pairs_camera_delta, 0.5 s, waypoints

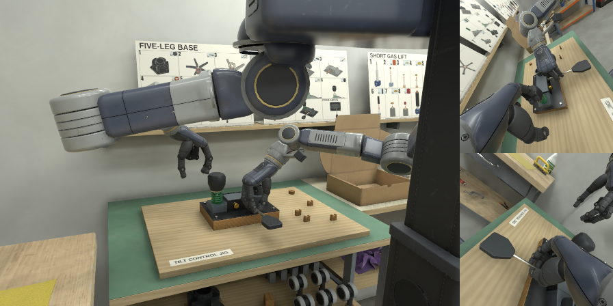R 79 163 942, -3 99 16, -94 3 -35, 4, tips 16 37 124, 24 55 126, 7 55 125, -10 43 56, -22 42 51. L -101 52 897, -1 98 22, -76 13 -63, 58, tips 15 -10 124, 23 -83 125, 6 -83 125, -10 -40 66, -21 -39 60. Base. Camera 448, 1 -97 -22

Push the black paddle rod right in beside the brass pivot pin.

R: position x=-5 y=-3 z=+13 rotation rx=+0.1 ry=+0.0 rz=+0.1 grip=-3 thumb thumb_x=+1 thumb_y=+10 thumb_z=-3 index index_x=-1 index_y=-5 index_z=-2 middle middle_x=-1 middle_y=-4 middle_z=-2 ring ring_x=+0 ring_y=-1 ring_z=+0 little little_x=+0 little_y=+0 little_z=+0 | L: position x=+0 y=+0 z=+0 thumb thumb_x=+0 thumb_y=+1 thumb_z=+0 index index_x=+0 index_y=+0 index_z=+0 middle middle_x=+0 middle_y=+0 middle_z=+0 ring ring_x=+0 ring_y=+0 ring_z=+0 little little_x=+1 little_y=+0 little_z=+0 | base forward=+0 left=+0 turn_left=+0.0
